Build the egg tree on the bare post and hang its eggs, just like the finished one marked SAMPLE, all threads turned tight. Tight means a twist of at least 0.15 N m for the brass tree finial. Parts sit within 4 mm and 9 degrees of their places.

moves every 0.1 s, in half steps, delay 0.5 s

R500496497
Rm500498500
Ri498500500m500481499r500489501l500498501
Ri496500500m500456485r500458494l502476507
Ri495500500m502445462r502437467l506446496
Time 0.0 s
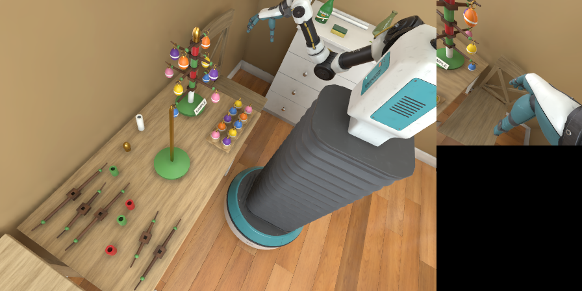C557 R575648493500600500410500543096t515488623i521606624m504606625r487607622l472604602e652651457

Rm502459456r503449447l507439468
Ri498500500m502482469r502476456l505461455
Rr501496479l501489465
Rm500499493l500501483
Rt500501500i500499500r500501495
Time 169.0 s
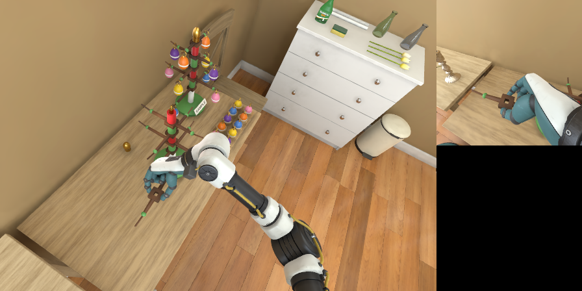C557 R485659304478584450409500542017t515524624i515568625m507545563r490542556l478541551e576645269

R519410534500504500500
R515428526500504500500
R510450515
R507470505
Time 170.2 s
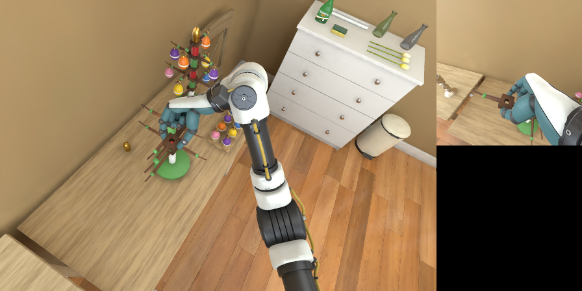C557 R494617321473583452413500549017t515524624i515568625m507545563r490542556l478541551e558625276

B523464500
B529456499
B532451499
B532450499
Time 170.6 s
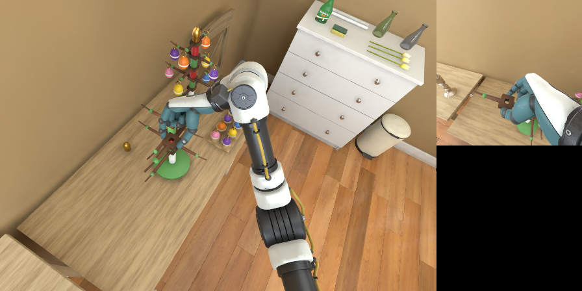C557 R494617321473584452413500549017t515524624i515568625m507545563r490542556l478541551e558625276

B530452500
B525460500
B519470500
B512482500
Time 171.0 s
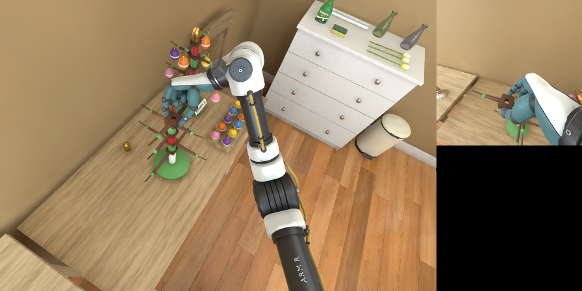C557 R493617342473583452413500549017t515524624i515568625m507545563r490542556l478541551e557625293

hold
hold
hold
hold
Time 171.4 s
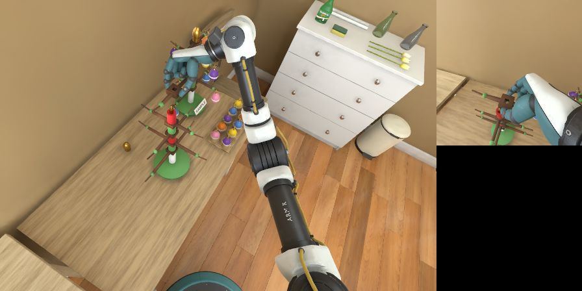C557 R491618365473583452413501549017t515524624i515568625m507545563r490542556l478541551e556625317

hold
hold
hold
hold
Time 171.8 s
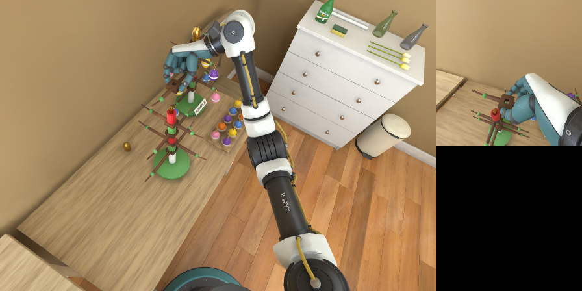C557 R491617367473584452413500549017t515524624i515568625m507545563r490542556l478541551e556625322

hold
hold
hold
R502504496
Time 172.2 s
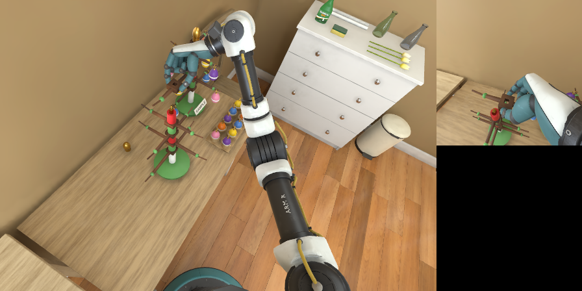C557 R491617368473583452413500549017t515524624i515568625m507545563r490542556l478541551e555625322

R503512495
R504516496
R504512496
R503506495
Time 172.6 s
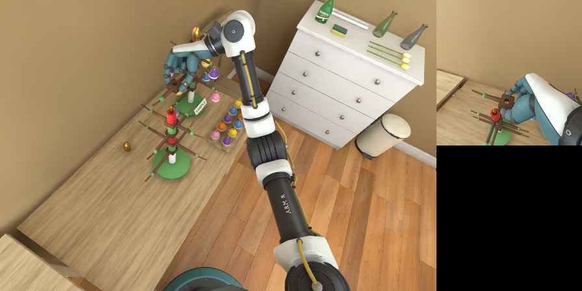C557 R491617367473584452413500549017t515524624i515568625m507545563r490542556l478541551e555625322

Rt502512497r500501499
hold
hold
hold
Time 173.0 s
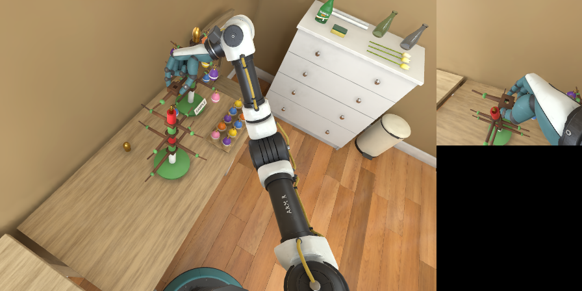C557 R491620367473584452413500549017t515524624i515568625m507545563r490542556l478541551e558627322

hold
hold
hold
hold
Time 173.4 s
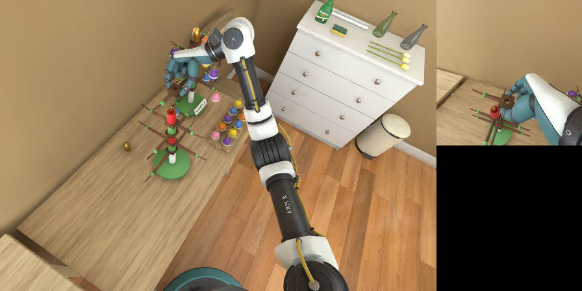C557 R491621367473584452413500549017t516524624i515568625m507545563r490543556l478541551e559627322

R498498486501500499500
R496500474
R494502460
R493506453503500500500
R494512463
R498516480
R499520493
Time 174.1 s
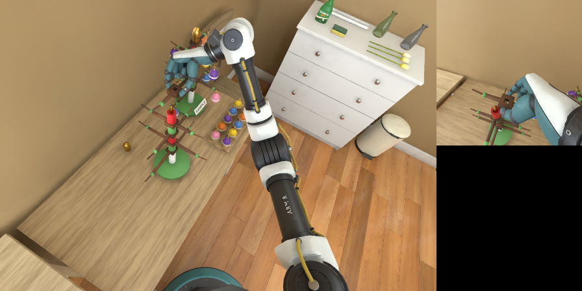C557 R491621366474584452413500549017t516524624i515568625m507545563r490543556l478541551e559627322

R500522497
R500524497
R502524496
R502522496501496499500
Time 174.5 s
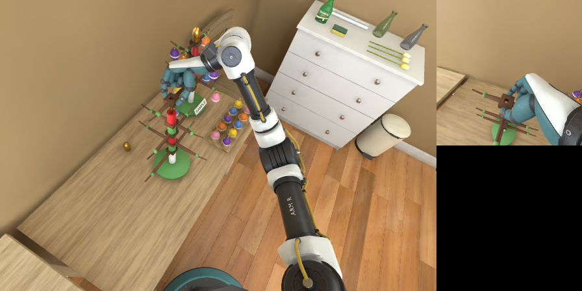C557 R489624359474585453413500549017t516524624i515568625m507545563r490543556l478541551e567630321

R501514499501494499500
R500510497500494500500
R500506497500494500500
R500504497500494500500t499512497
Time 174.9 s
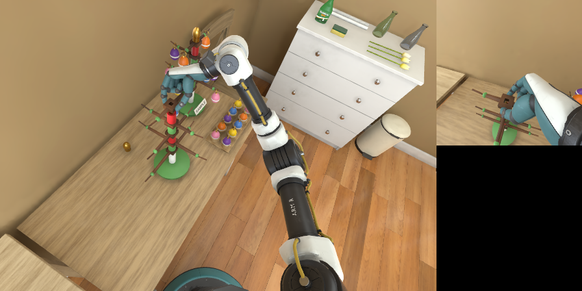C557 R489629359474584453413500549017t516524624i515568625m507545563r490543556l478541551e570631321

R500500497500494500500
hold
hold
hold
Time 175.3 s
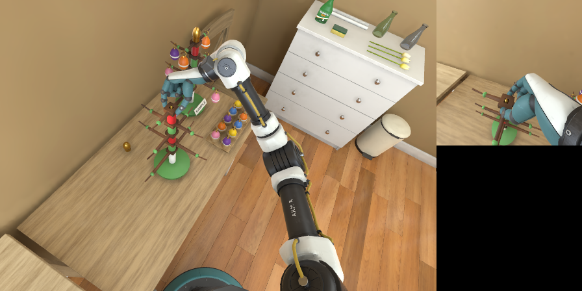C557 R489633359476585453411500546017t516524624i515568625m507545563r490543556l478541551e570633320

hold
hold
hold
Rt500506499i501494499
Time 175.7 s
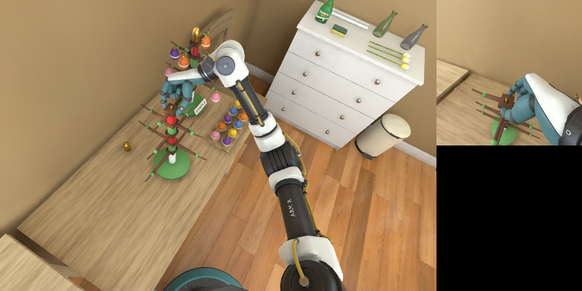C557 R489633359477585452410500543017t516524624i515568625m507545563r490543556l478541551e569633320

Rt501500500i500499500
Rt500498500i500502500
Rt500496500i500504500
Rt499492500i500509500m500499503r500499502l500499502
Rm500499507r500497503l500499504
Rt499496500i500505500m500498507r500498506l500499503
Rm499499507r500499504l501499505
Rm499500505l501499504
Rr500500502l501499504
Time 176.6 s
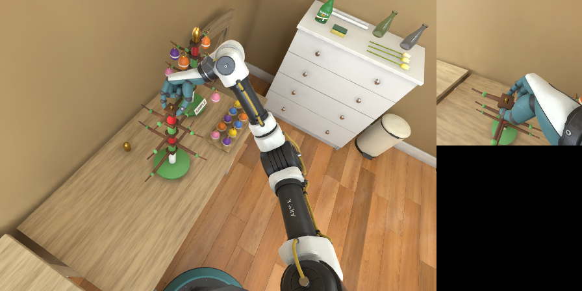C557 R489633359478585452410500543021t516522624i515570625m507545563r490543556l478541551e569633320

R503492500r500500502l500500502
R507484507m500500501r500500502
R507472517r500500502
R511460525r500500502
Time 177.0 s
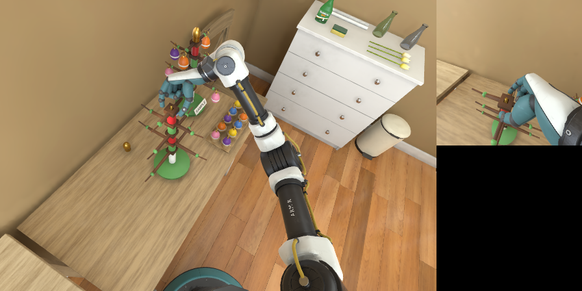C557 R489633359478585452410500543030t515515624i515578626m506543571r490540561l478540556e569633320

R501458523504504499500r500500502
R487462512507510496500
R462472496510518494500
R439480482515526492500
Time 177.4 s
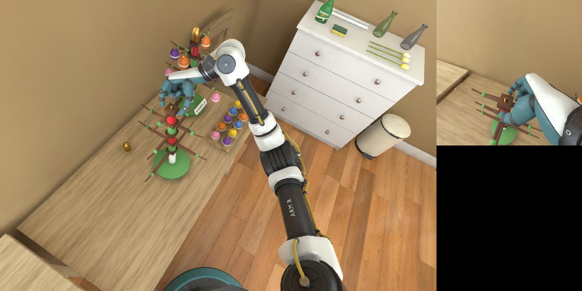C557 R490632360477585452410500543030t515515624i515578626m506543574r490540564l478539559e568633320

R422486476518530490500
R415488471518532487500
R415486471518532487500
R418488471518532487500
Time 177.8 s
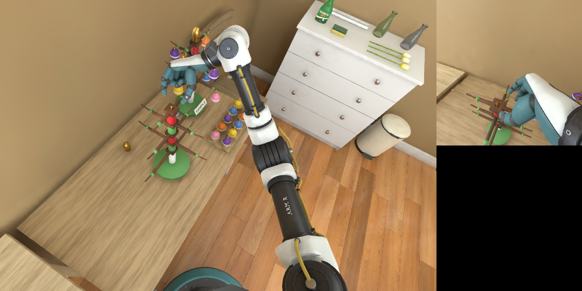C557 R490626365477586454411500546030t515515624i515578626m506543574r490540566l478539559e560630321

R421488474516532485500
R424490474515532484500
R424488474514530482500
R425490476512528484500
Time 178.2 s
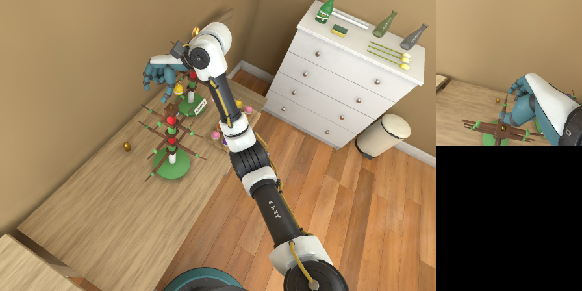C557 R476623362476591468422501562030t515515624i515578626m506543574r490540566l478539559e543634317

R436492479511524485500
R457494485509518489500
R478494490505510493500
R493496495
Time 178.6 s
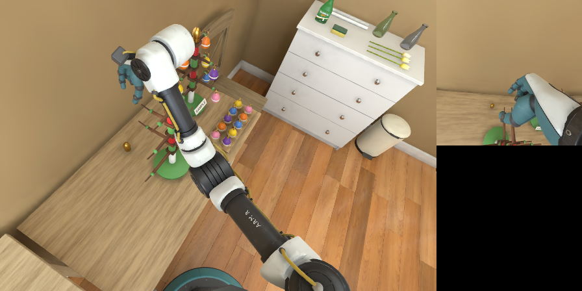C557 R459621358479596483438500578030t515515624i515578626m506543574r490540566l478539559e517634306

hold
hold
hold
R499498496
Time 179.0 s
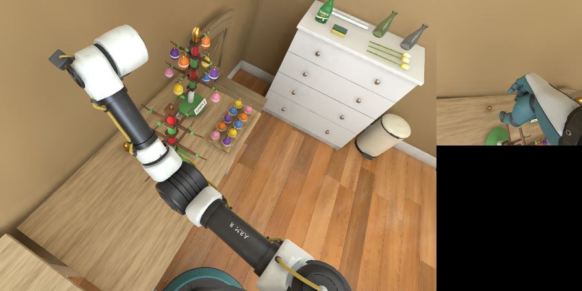C557 R446620355487599492452500588030t515515624i515578626m506543574r490540566l478539559e502628294

R499506496e499510501
R500522497e497526503
R500540497e497546505
R500552500e497556505
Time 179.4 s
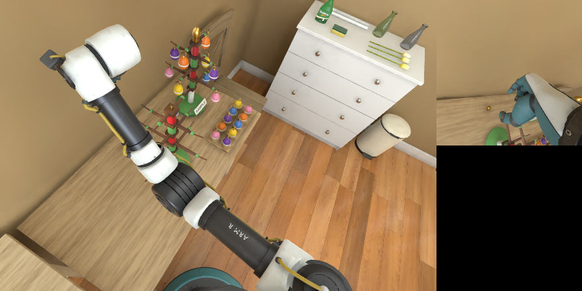C557 R445620355488599493453500588030t515515624i515578626m506543574r490540566l478539559e500627293

R500558497e497562505
R500548497e497556505
R502538496501500499500e494548505
R502532496e493544507
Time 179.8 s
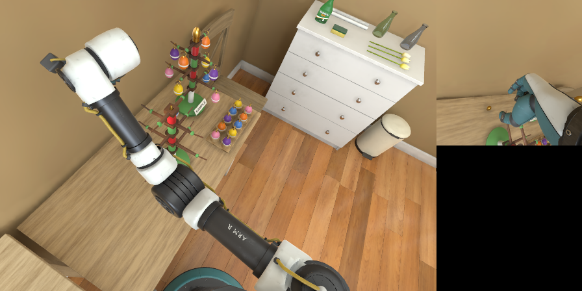C557 R445624355488599493453500588030t515515624i515578626m506543574r490540566l478539559e500632293

R502534496500500500500e494546508
R502534496e494546508
R503532497e495546510
R503526497e492542509
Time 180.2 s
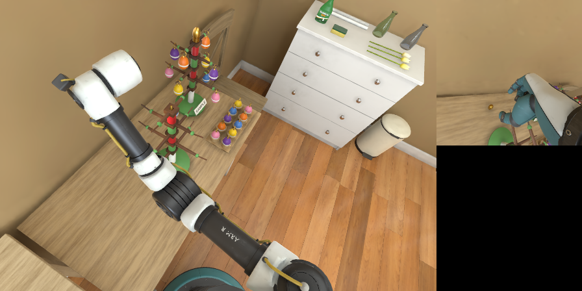C557 R445635355488599493453501588030t515515624i515578626m506543574r490540566l478539559e500642294

R503514497e491532511
R503498495501500501500
hold
hold
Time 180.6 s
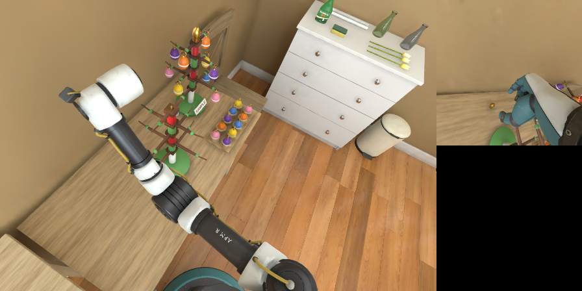C557 R445643355488599493453501588030t515515624i515578626m506543574r490540566l478539559e498652295

hold
hold
R497512503500502497500
R497528508502506496500
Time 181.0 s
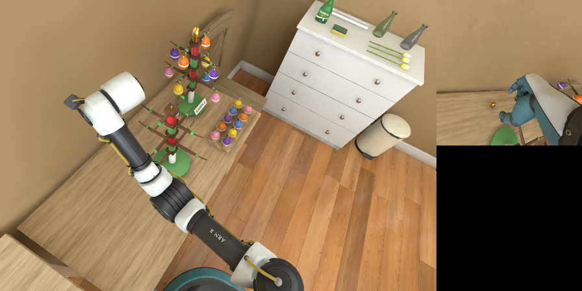C557 R445647355488599493453500588030t515515624i515578626m506543574r490540566l478539559e496658297

R492556515503510495500
R490580522505514493500
R487600528505516490500
R487608530506516489500
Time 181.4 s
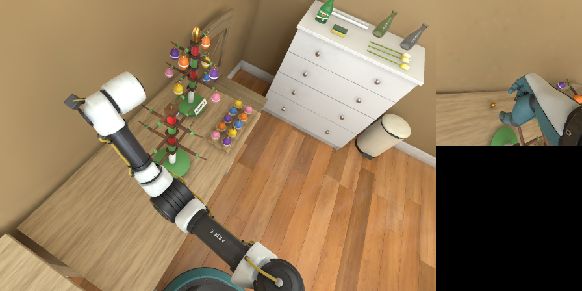C557 R445646355488599494453500588030t515515624i515578626m506543574r490540566l478539559e496658296

R488612532505514490500
R491610532503514492500
R494602532505512493500
R495592531503508495500
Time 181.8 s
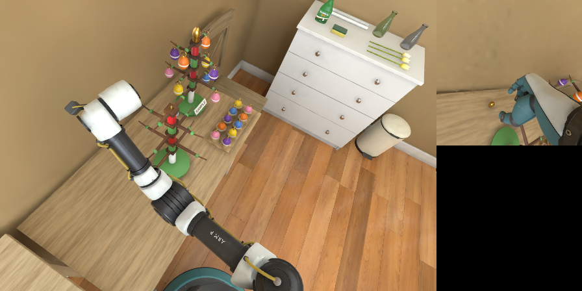C557 R444657358491600496459500591030t515515624i515578626m506543574r490540566l478539559e497663295

R497566524503506497500
R499538517
R501516507
hold
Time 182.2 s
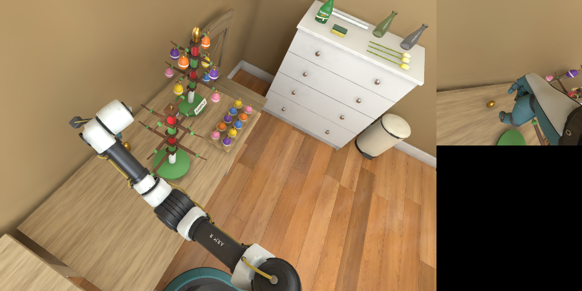C557 R442679365498600499469501595030t515515624i515578626m506543574r490540566l478539559e499670293

hold
hold
Rt500499500i500501500m500500501
R500496497t500494501i501508501m500501511
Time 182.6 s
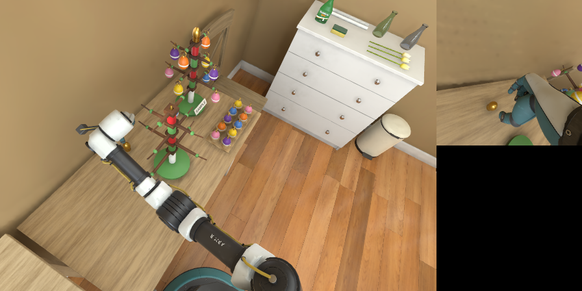C557 R441695371501600500473500596030t515515624i515578626m506543574r490540566l478539559e500672293

Rt500484501i504515501m499515535
Rt500477499i505523499m499537546
Rt500479498i506520498m501558537
Ri505512498m501543518
Rm501527502
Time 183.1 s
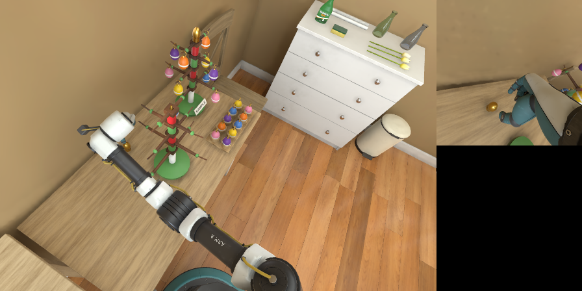C557 R441695372500600500473500596030t515515624i515578626m506543574r490540566l478539559e501672293

Rm500511499
hold
hold
hold
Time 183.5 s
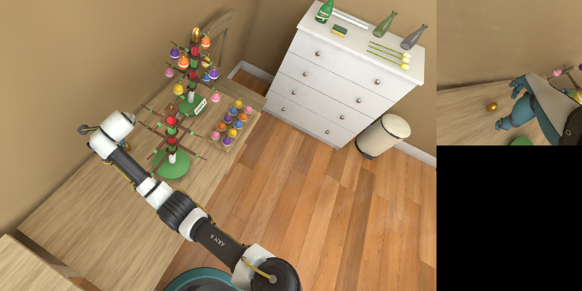C557 R441695372500600500473500596081t515493624i520602625m505577623r490540566l478539559e500672293

hold
hold
hold
hold
